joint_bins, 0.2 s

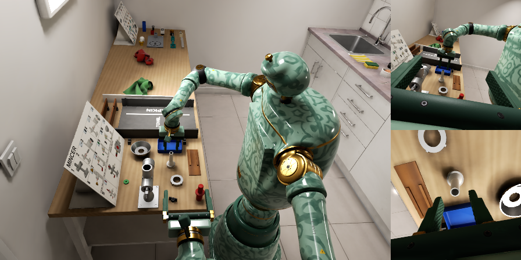R joints 89 37 -97 105 -128 96 -53, 454 -153 926, 0 0 -100, 100 6 0, 44. L joints 41 85 -43 105 -26 81 -121, 397 281 1163, 6 -100 0, -100 -6 0, 110. Torso joints 346. Base. Camera 439 743 1811, -8 -76 -65, -100 3 8

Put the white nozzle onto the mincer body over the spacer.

124 126 127 126 126 125 130 101 128 128 128 128 128 128 128 255 128 128 128 128
